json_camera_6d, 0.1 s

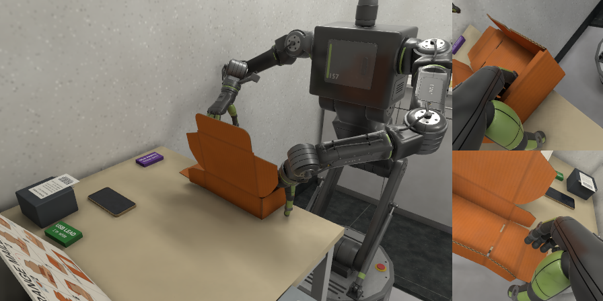R 2 -58 1189, 17 94 29, -73 32 -61, 68, tips 15 5 125, 21 87 126, 4 88 125, -12 88 122, -27 90 108. L 150 154 997, 2 90 44, 45 38 -81, 60, tips 15 -10 124, 21 -87 125, 3 -84 125, -12 -84 122, -27 -86 109. Base. Camera 1402, -2 -90 -44
{"right": {"position": [0.002, -0.058, 1.189], "rotation": [0.668, 0.109, -0.736, -0.725, 0.316, -0.612], "gripper": 0.068, "thumb": [0.015, 0.005, 0.125], "index": [0.021, 0.087, 0.126], "middle": [0.004, 0.088, 0.125], "ring": [-0.012, 0.088, 0.122], "little": [-0.027, 0.090, 0.108]}, "left": {"position": [0.150, 0.154, 0.997], "rotation": [0.892, -0.211, 0.399, 0.452, 0.384, -0.806], "gripper": 0.060, "thumb": [0.015, -0.010, 0.124], "index": [0.021, -0.087, 0.125], "middle": [0.003, -0.084, 0.125], "ring": [-0.012, -0.084, 0.122], "little": [-0.027, -0.086, 0.109]}, "base": [0.000, 0.000, 0.000]}

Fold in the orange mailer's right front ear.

{"right": {"position": [0.002, -0.058, 1.189], "rotation": [0.668, 0.109, -0.736, -0.725, 0.316, -0.612], "gripper": 0.068, "thumb": [0.015, 0.005, 0.125], "index": [0.021, 0.088, 0.126], "middle": [0.004, 0.088, 0.125], "ring": [-0.012, 0.088, 0.122], "little": [-0.027, 0.090, 0.108]}, "left": {"position": [0.150, 0.154, 0.997], "rotation": [0.892, -0.211, 0.399, 0.452, 0.384, -0.806], "gripper": 0.059, "thumb": [0.015, -0.010, 0.124], "index": [0.021, -0.084, 0.125], "middle": [0.003, -0.084, 0.125], "ring": [-0.012, -0.085, 0.122], "little": [-0.027, -0.086, 0.109]}, "base": [0.000, 0.000, 0.000]}
